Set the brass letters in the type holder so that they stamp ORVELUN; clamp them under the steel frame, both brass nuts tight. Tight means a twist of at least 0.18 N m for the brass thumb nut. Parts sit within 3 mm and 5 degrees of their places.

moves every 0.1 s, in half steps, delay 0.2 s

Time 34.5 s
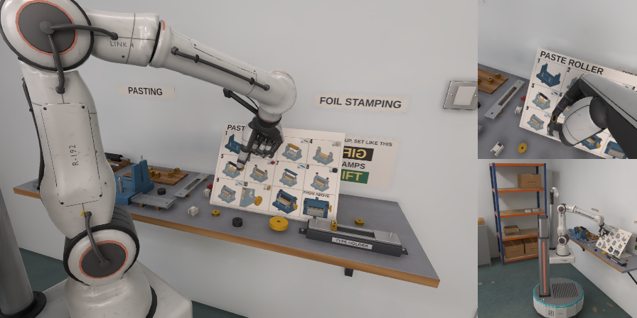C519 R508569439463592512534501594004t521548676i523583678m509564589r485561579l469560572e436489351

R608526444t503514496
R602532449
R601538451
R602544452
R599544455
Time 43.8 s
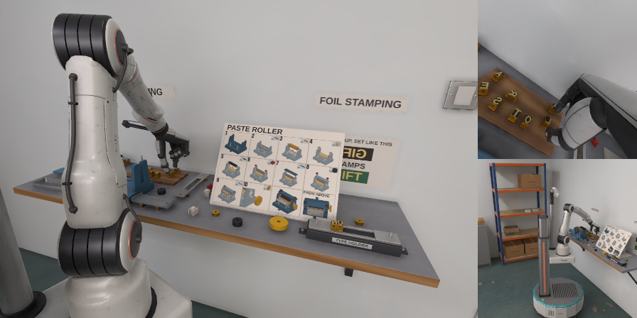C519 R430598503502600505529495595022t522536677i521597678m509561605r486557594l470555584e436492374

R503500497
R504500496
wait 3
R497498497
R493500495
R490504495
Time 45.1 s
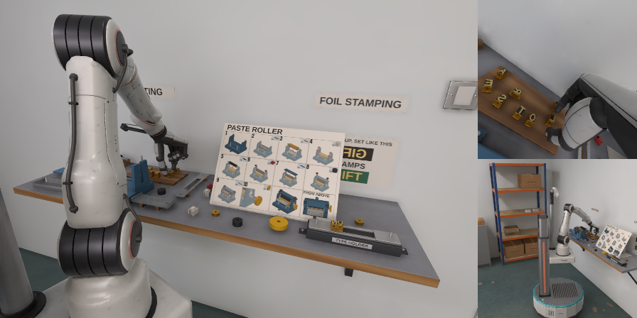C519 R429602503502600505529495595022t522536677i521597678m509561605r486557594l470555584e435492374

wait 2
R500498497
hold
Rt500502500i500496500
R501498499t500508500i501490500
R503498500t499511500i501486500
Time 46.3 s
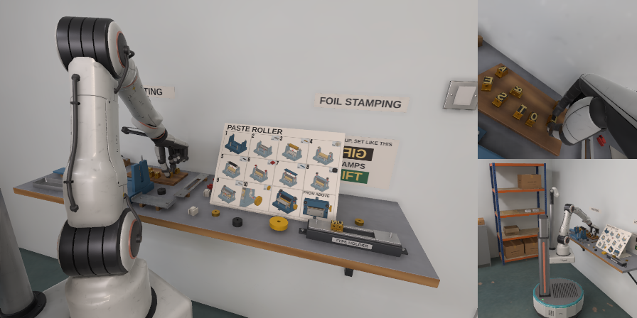C519 R429604504502600505529495595005t521546677i522585679m509562605r486557594l470555584e435493376

Ri502487496m500500495r500500496l501501496
Rm500500495r500500496l501501497
Rm500500496r500501496l501501497
Rm500500496r500501496l500501497
Rm500500496r500501496l500501497
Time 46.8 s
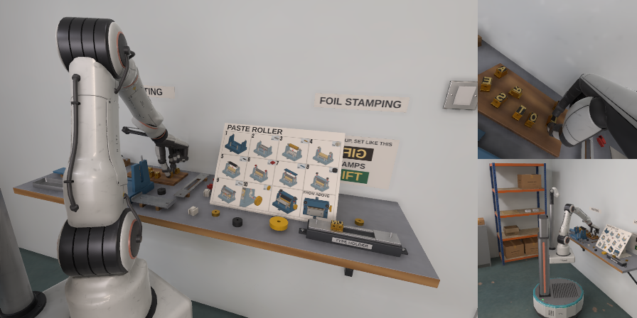C519 R429604504502600505529495595004t521547676i523581678m509562599r486557588l470557579e435493377

Rm500500496r500501496l500501497
R501492499m500500496r500501496l500501497
R500486497
R503472495m500501497r499502498l500501498
R506458486499502501500
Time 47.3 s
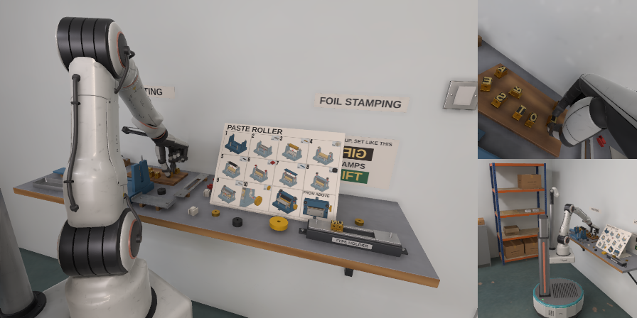C519 R429604504502600505529495595004t521547676i523581678m510562592r486559582l469559574e435493376

R517444471t502514496m500502498r499502499
R528436456497500500500
R543434437496500501500
R557438425496502501500
R569440415496502501500
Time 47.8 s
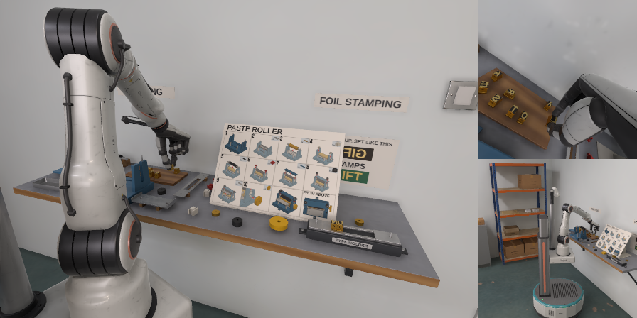C519 R433592498501600504530495595005t521547676i523582678m510564589r485561580l469560572e437491367

R575446412493502501500
R582450411
R587456414493502501500
R593462418
R594472425494500500500
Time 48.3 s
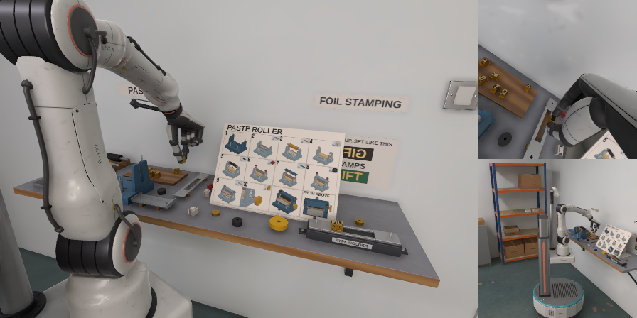C519 R451577477500600502532498595005t521547676i523582678m510564589r485561580l469560572e437490342

R602484428
R609492435494502500500
R614500439
R618506440
R620508439
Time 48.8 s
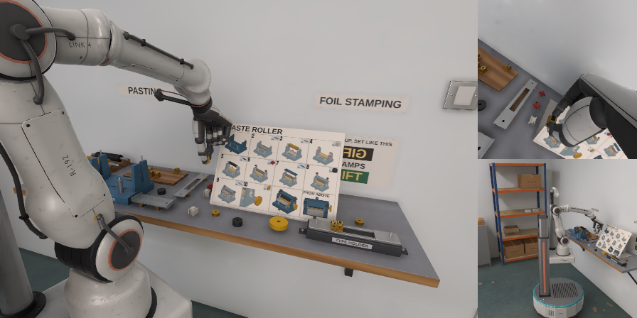C519 R477570457499600499532501595005t521547676i523582678m510564589r485561580l469560572e428492332

R617508442496502498500
R617510442
R617510442
R611512441
R607516442496500498500
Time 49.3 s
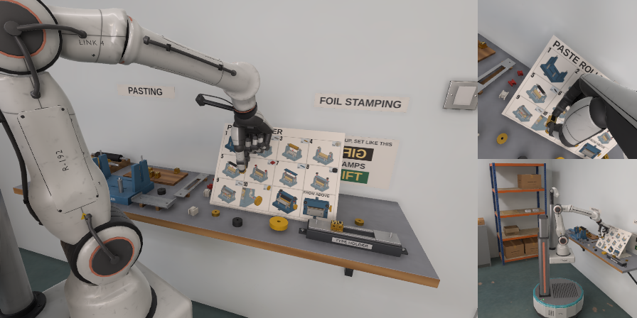C519 R509572441498600498533503594005t521547676i523582678m510564589r485561580l469560572e427490343

R604520445
R604524445
R598528445
R597530446
R595530447
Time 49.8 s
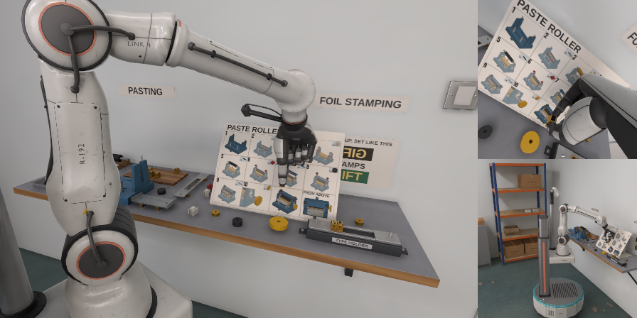C519 R539577426498600497532504595005t521547676i523582678m510564589r485561580l469560572e442489354

R595528447
R592528447
R589532450
R573534459496502498500
R559534467
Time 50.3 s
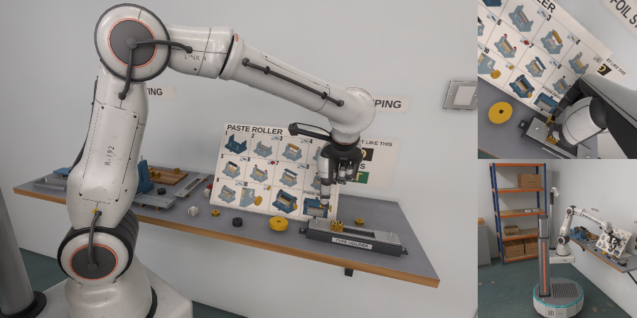C519 R565585412498600497533504594005t521547676i523582678m510564589r485561580l469560572e463493358

R538530480496500498500
R520526490494500500500
R507520496494500500500
R500512500
R497506503499500499500
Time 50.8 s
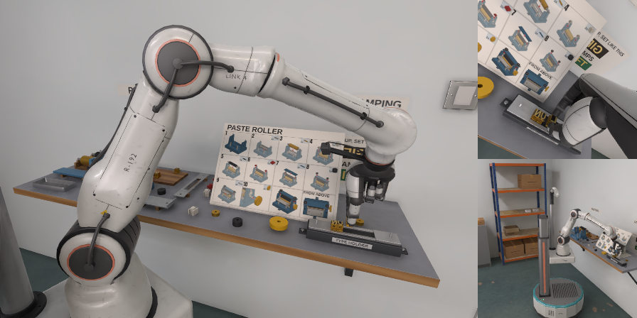C519 R580594404497600493533507594005t521547676i523582678m510564589r485561580l469560572e478499358

hold
hold
R499496499
hold
hold
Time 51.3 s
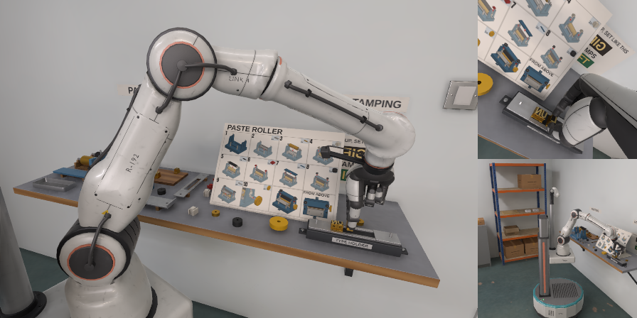C519 R580596404497600492533509594005t521547676i523582678m510564589r485561580l469560572e478499359

R497498500
R494498500
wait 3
R499498501
R498500504
R497504505500498500500
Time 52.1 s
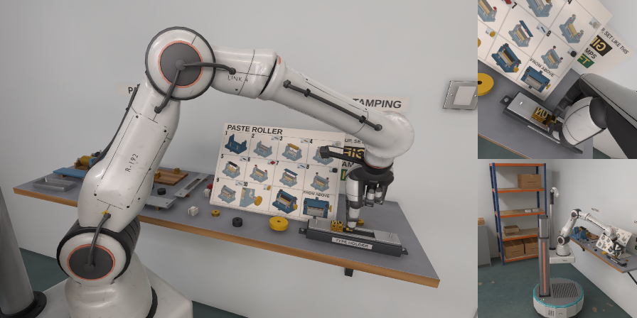C519 R580596404497600492533509594005t521547676i523582678m510564589r485561580l469560572e478499359

R497508505
R497508503
R497506503
R497502505
R497500505504500499500
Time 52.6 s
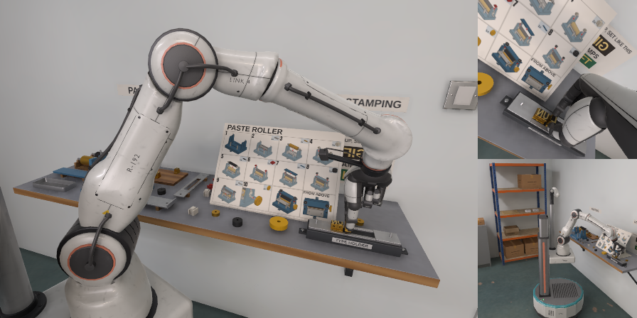C519 R580598406497600492532509594005t521547676i523582678m510564589r485561580l469560572e479500359

R496500498513500497500
R493500493519500494500
R492500494519500494500
R490502495513500497500
R495502497
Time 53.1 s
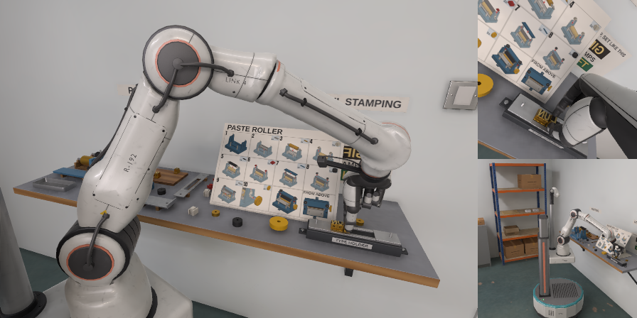C519 R579599406501600503532497595005t521547676i523581678m510564589r485561580l469560572e477498357

hold
R497502500
R497500500
hold
hold
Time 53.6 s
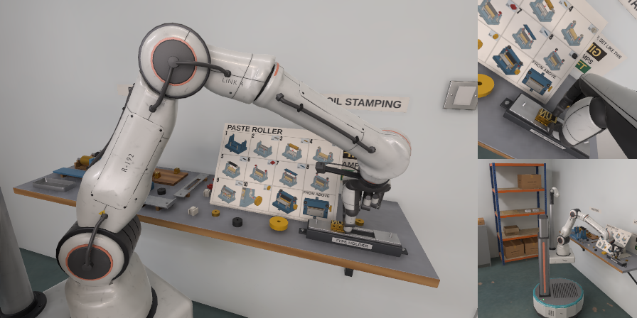C519 R578600406501600505532495595005t521547676i523581678m510564589r485561580l469560572e477498357

Rt501508498i501493498
Rt500501500i500499500
Rt500499500i500501500
Rt500499500i500501500
Rt500498500i500502500
Rt500497500i499503500
Rt501491500i499511500m500500503r500498503l500499502
Rt501487500i499512500m500498509r500499505l501497507
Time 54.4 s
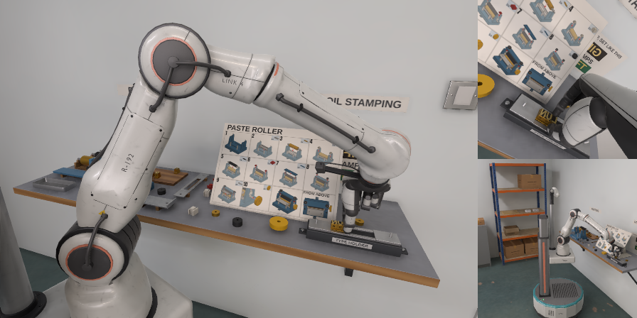C519 R578600406501600505532495595008t521544676i523584678m510564589r485561580l469560572e477498357

Rt500493500m499499506r501496507l501498505
Rt499500500m499499509r500498509l502497505
Rm499501505l501498504
Rt500502500m500500503r500501505l501498504
Rm500500503r500500503
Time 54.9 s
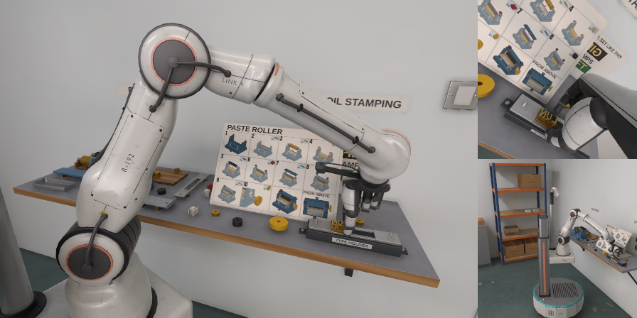C519 R578600406501600505532495595024t521534676i522596678m509563597r486557588l469556578e477498357

Rm500500503r500500502l500500502
R499496499m500500503l500501502
R499492499m500500503
R496482501
R491470502
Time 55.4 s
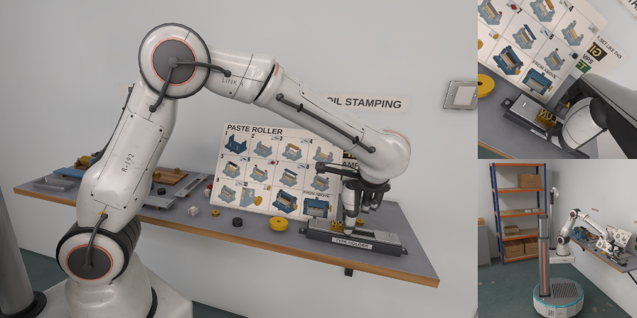C519 R578599406501600505532495595022t521536676i522597678m509562603r486557594l470555584e477498357

R481462509500498500500
R464460516500496500500
R440462526500494500500
R418468538500494500500
R401474545500492500500
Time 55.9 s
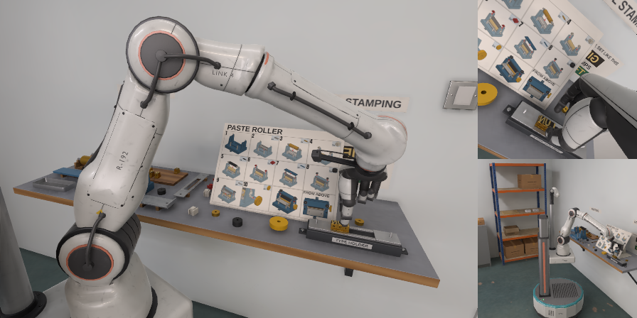C519 R574592407501600505531495595022t521536676i522597678m509562605r486557594l470555584e471496357

R392482548500490500500
R385486551500490500500
R385488554500490503500
R386486553500488503500
R388488552500488503500
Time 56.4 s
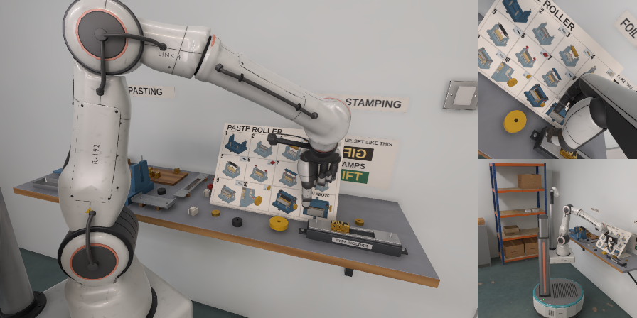C519 R548586419502600505524495597022t521536676i522597678m509562605r486557594l470555584e450490355

R384490553501486501500
R386490553503486503500
R388490552503484503500
R388492552500484503500
R388492552500484503500
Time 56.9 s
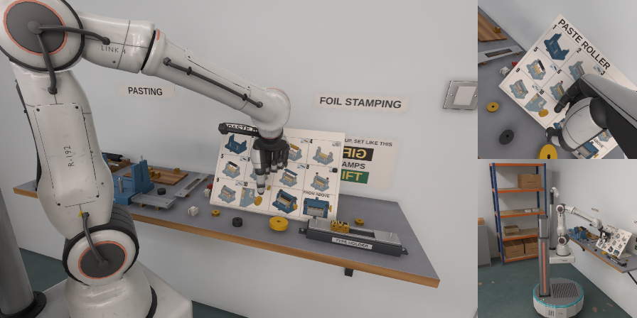C519 R516583434502600505512495599022t521536676i522597678m509562605r486557594l470555584e431490348

R388492552503482503500
R386492553503482503500
R389492553503484503500
R390494557503484503500
R393496560503486503500
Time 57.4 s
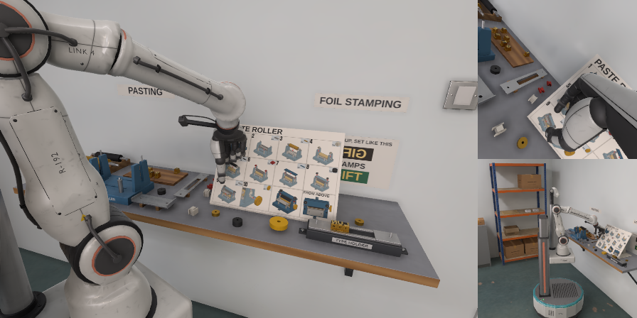C519 R482581449501600504495496600022t521536676i522597678m509562605r486557594l470555584e425492335

R394500567503490503500
R401502572503494503500
R400506581503496503500
R406508581
R409510584
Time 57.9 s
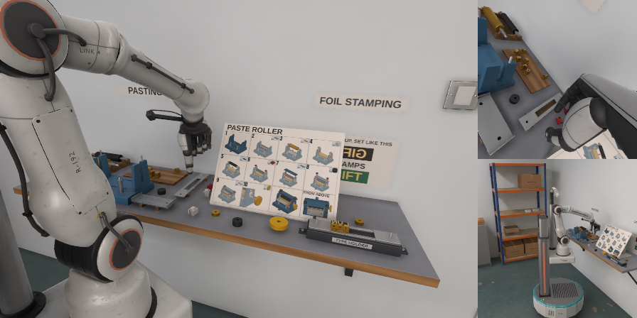C519 R456581464501600504486496599022t521536676i522597678m509562605r486557594l470555584e432491336

R406510587
R406510584504498502500
R408512580
R408514574503496503500
R407516567503494503500
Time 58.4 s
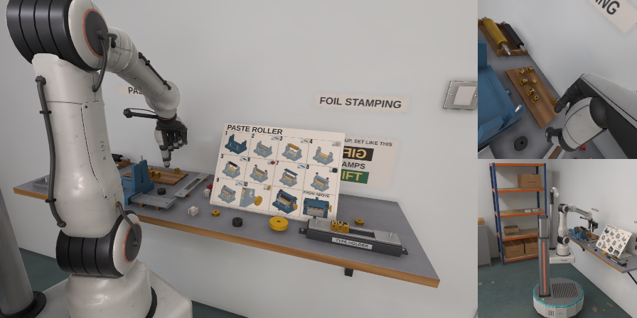C519 R430584486501600504485497599022t521536676i522597678m509562605r486557594l470555584e438489353

R406518563504492502500
R407520558505492503500
R415522555504492502500
R425526548503494503500
R438528539503494503500
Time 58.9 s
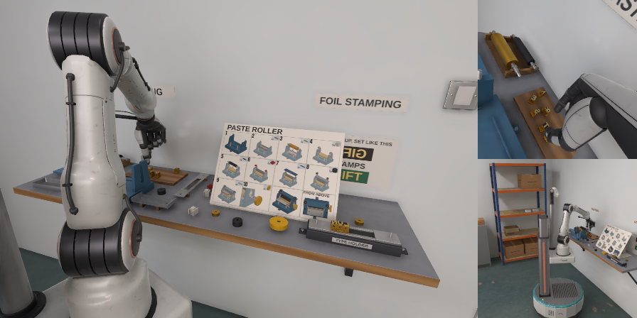C519 R405589504500600504479496598022t521536676i522597678m509562605r486557594l470555584e434492373

R459526529
R473522518
R490518509
R499512501
hold
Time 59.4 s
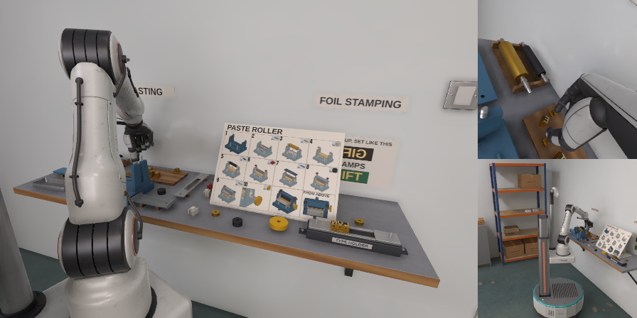C519 R390596513500600504475496597022t521536676i522597678m509562605r486557594l470555584e429497386

R501500499
hold
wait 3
R503500497
hold
hold
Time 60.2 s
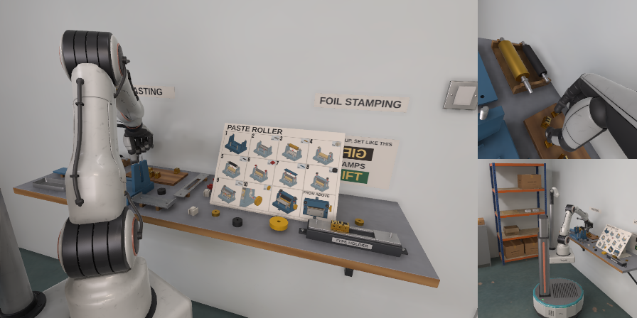C519 R389598514499600505475495597022t521536676i522597678m509562605r486557594l470555584e429497386

hold
R499498499
R496502498
R493508498
R495514497500502500500
R497518497
R500518497
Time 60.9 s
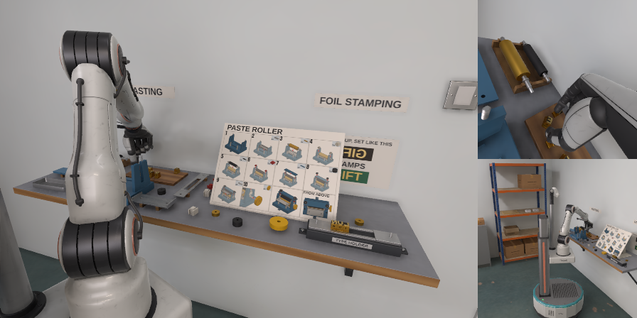C519 R389599514499600505475495597022t521536676i522597678m509562605r486557594l470555584e428497387

R500514497
R500510497
hold
R501500499
hold
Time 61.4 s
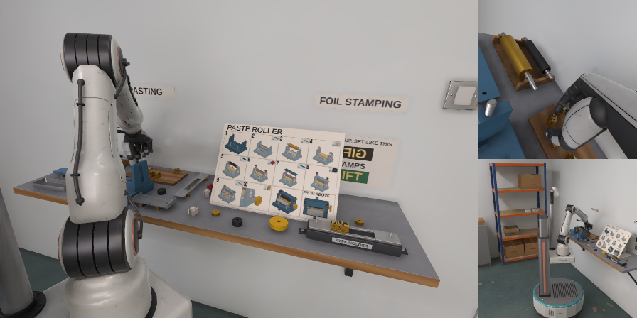C519 R388604513499600505476495597022t521536676i522597678m509562605r486557594l470555584e428498388

hold
Rt500502500i500496499
R500498500t500507501i500490500
Rt500511500i500488500
R500500500t500512500i501488500
Rt500507500i501494500
Rt500499500i500498500
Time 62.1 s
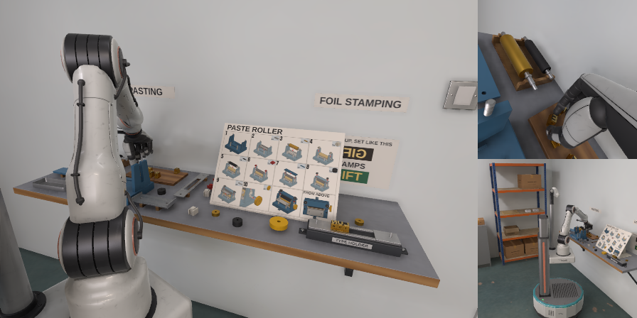C519 R388604514499600505476495597008t521545677i522586679m509562605r486557594l470555584e428498389

Rt501504498i501494498m500500499r500500499l501500499
Rt501510496i502488496m500499495r500500496l501501496
Rt501515496i502485495
Rt501514496m500500495r500500496l501501496
R499496499t501515496m500500495r500500496l501501497
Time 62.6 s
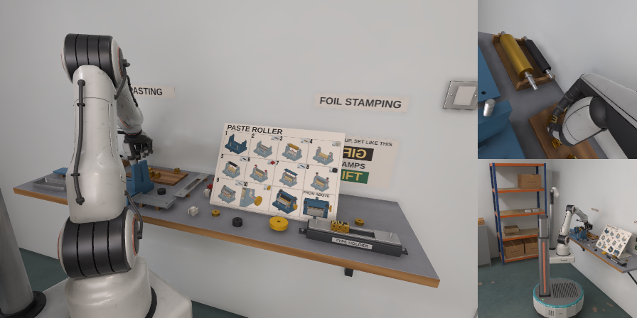C519 R388604514499600505476495597004t521547676i523582678m509562602r486557591l470556582e428498389

R499492499r500500496l501501497
R501484499t502515496m500500496r500501496l500501497
R507472496m500500496r500501496l500500497
R513462491m500500496r500501496l500501497
R528456483500502500500m500500496r499501496l500501497
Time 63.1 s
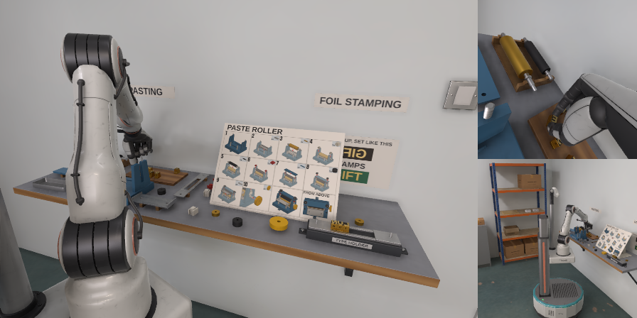C519 R388602514499600505476495597003t521547676i522582678m509562596r486557585l470558576e428498389

R548454473500504500500m500501496
R570456462500506500500r499502498l500501498
R586460453497508500500
R601464445497508500500
R607470440497508500500m500501499r500502499
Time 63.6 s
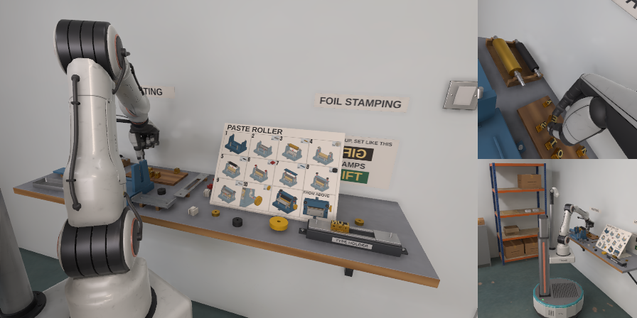C519 R403590506499600505480494598004t521548676i522582678m509563590r486560580l469559572e434492375

R606476433497506500500
R603478427497506497500
R598482421
R596486415
R593488412496500498500
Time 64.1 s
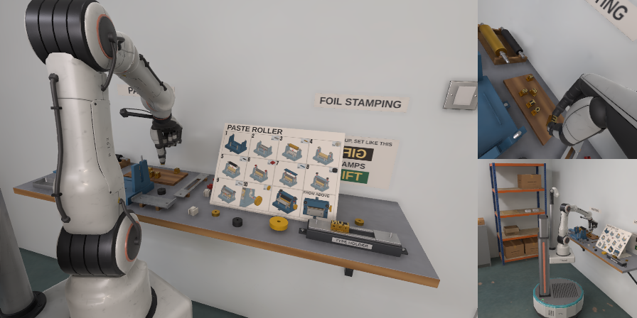C519 R428584490499600505486494599004t521548676i522582678m509564589r486561580l469559572e438490358

R592488410
R593490412
R596490415496502498500
R597494422496506498500
R603498427496508498500
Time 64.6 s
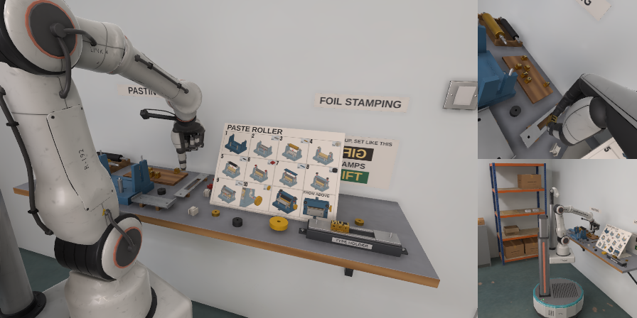C519 R454581467499600506486494599004t521548676i522582678m509564589r486561580l469559572e434491338

R607502434493510498500
R611504441493512498500
R618506443493516498500
R618508446493516498500
R616508447493516498500
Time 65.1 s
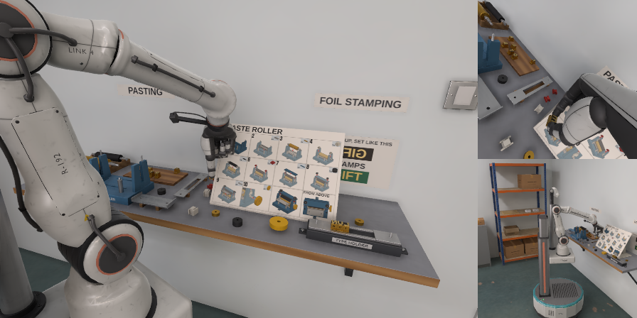C519 R482581449499600504496496600004t521548676i522582678m509564589r486561580l469559572e426492336

R616508447493516498500
R616506447495516497500
R614508447496516498500
R612508448496514498500
R611510450496512498500
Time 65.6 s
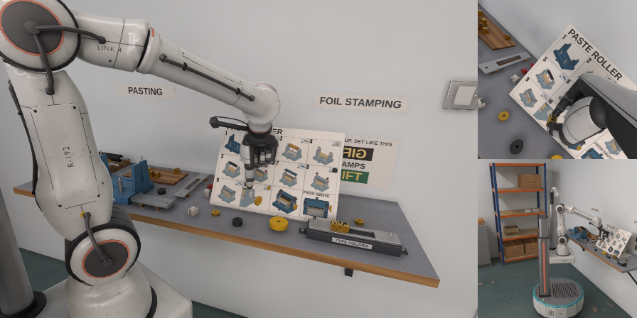C519 R514583435499600501511499599004t521548676i522582678m509564589r486561580l469559572e431490347

R608510450496512498500
R606510451496512498500
R602510452497510497500
R603512451497508497500
R603512451497508497500
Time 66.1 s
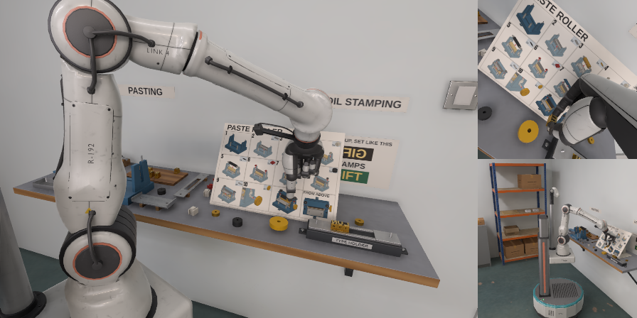C519 R543585422498600499522501598004t521548676i522582678m509564589r486561580l469559572e447490355

R603512454496508498500
R599510455496508498500
R595514456497508497500
R577518463496508498500
R560522471494506500500
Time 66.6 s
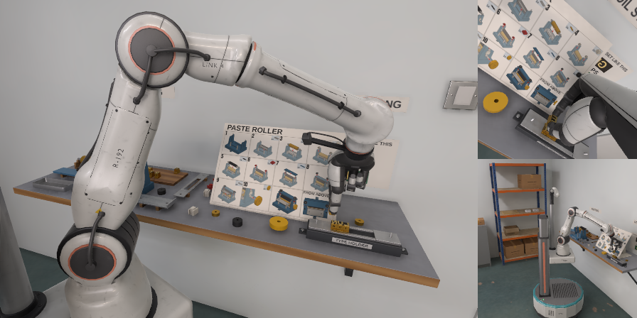C519 R574589408498600497529503596004t521548676i522582678m509564589r486561580l469559572e472496358

R539524484494504500500
R523524490496502498500
R509518498496502498500
R501512499496500498500
hold
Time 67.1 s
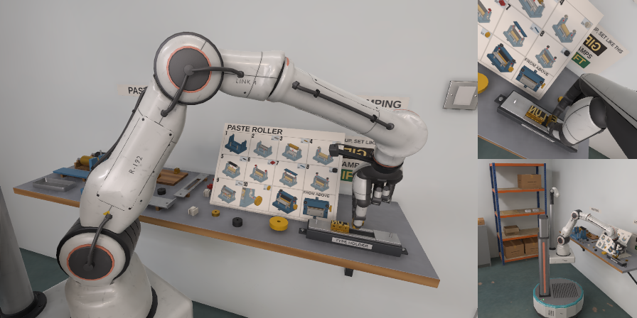C519 R584595403497600493532507594004t521548676i522582678m509564589r486561580l469559572e481501358

hold
hold
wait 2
R496498501
hold
hold
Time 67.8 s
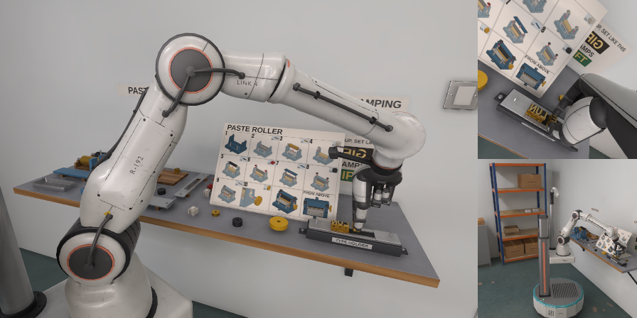C519 R584596403497600492532509594004t521548676i522582678m509564589r486561580l469559572e482501359

hold
R497500500
R496504501501500499500
R494508502500500497500
R494508502
R494508502
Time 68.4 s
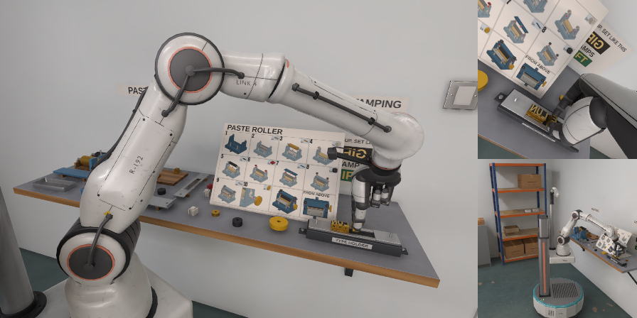C519 R583597404498600492532508594004t521548676i522582678m509564589r486561580l469559572e481501359

R496506504501500499500
R498502507
R498500504506500498500
R496500498514500495500
R492500494519500494500
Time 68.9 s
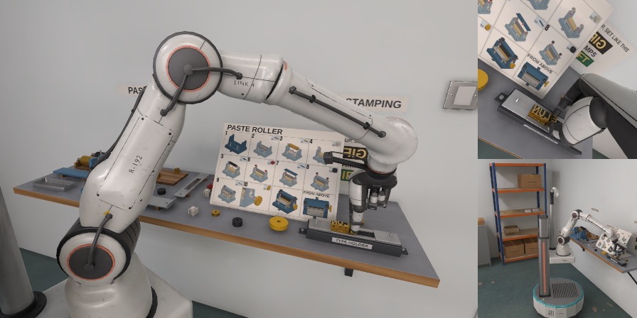C519 R583599405499600493533507594004t521548676i522582678m509564589r486561580l469559572e481501359

R490502495517500495500
R492500497510500496500
R496502498504500499500
hold
R497502500
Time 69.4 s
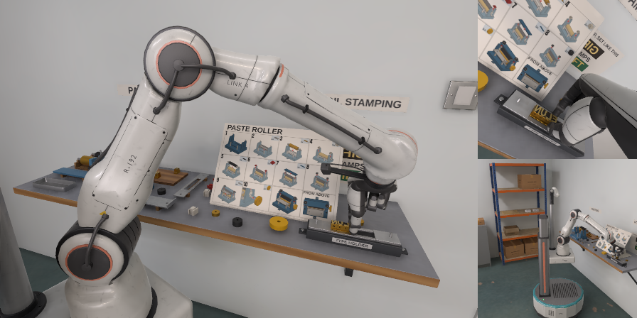C519 R582600404503600505533494594005t521547676i522582678m509564589r486561580l469559572e478499356

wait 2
Rt501510497i501490497
Rt500503499i500497499
Rt500499500i500501500
Rt500498500i500501500
Rt500498500i500502500
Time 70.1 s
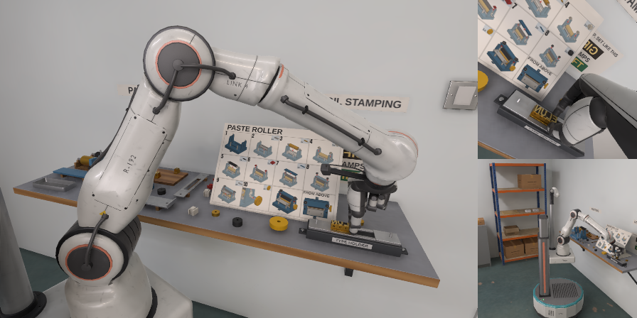C519 R582600404503600505533494594005t521547676i522583678m509564589r486561580l469559572e479499356

Rt500497500
Rt500493500i499508499m500500503r500499502l500499502
Rt501487501i499512500m500497506r500496505l500498505
Rt501486501i499510500m499498511r500497509l501496506
Rt500495500m499499505r500500506l501498507
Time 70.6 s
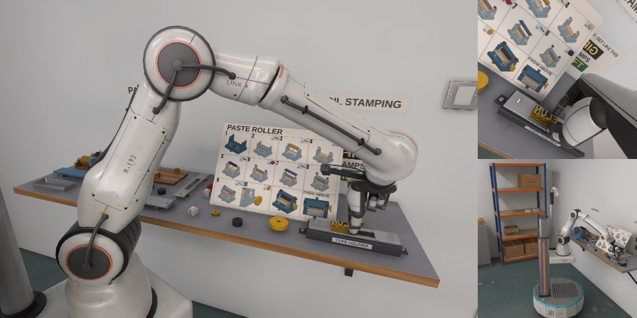C519 R582600404503600505533494594013t521542676i522589678m510564591r486560581l469559573e478499356

Rt500502500m500500503r500500504
Rm500500503r500500503l500501504
Rr500500503l501500502
Rm500500503r500500503l501500502
Rm500500503r500500503l501500502
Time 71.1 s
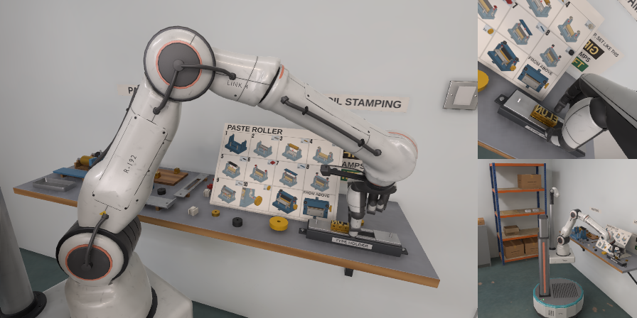C519 R582600404503600505533494594022t522536677i521597678m509562600r486558591l469556582e479499356

R497494500m500500503r500499502l500499502
R497486500m500500503
R494474502r500499501
R490462506m500501502
R476452516l501500500
R460444527
